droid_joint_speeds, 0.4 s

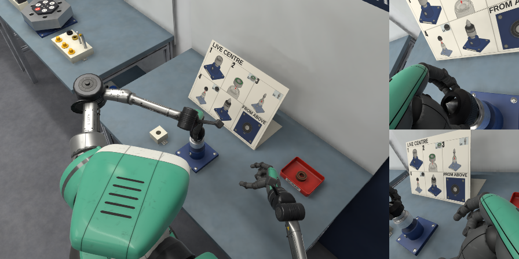R joints 53 60 -47 123 -95 41 -126, 459 -33 200, -21 79 -57, 97 25 -1, 43, tips 15 7 124, 15 86 125, 6 44 74, -10 40 66, -21 39 59. L joints 121 61 -111 126 61 -91 102, 479 241 161, 0 1 -100, -80 -61 0, 50, tips 15 -13 124, 24 -78 126, 6 -78 125, -10 -43 56, -22 -42 51. Torso joints 223. Base. Camera -60 -335 1170, 42 46 -78, 74 -68 0

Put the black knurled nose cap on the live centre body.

[0.00, 0.00, 0.00, 0.00, 0.00, 0.00, 0.00, 0.55, 0.000, 0.000, 0.000, 0.000, 0.000, 0.000, 0.000, 0.000, 0.000, 0.000, 0.000, 0.000, 0.000, 0.000, 0.000, -0.02, 0.00, -0.01, 0.00, -0.02, 0.01, 0.01, 0.64, 0.004, 0.002, 0.001, 0.000, 0.000, 0.000, 0.000, 0.000, 0.000, 0.000, 0.000, 0.000, 0.000, 0.000, 0.000, 0.000, 0.000, 0.000, 0.000]
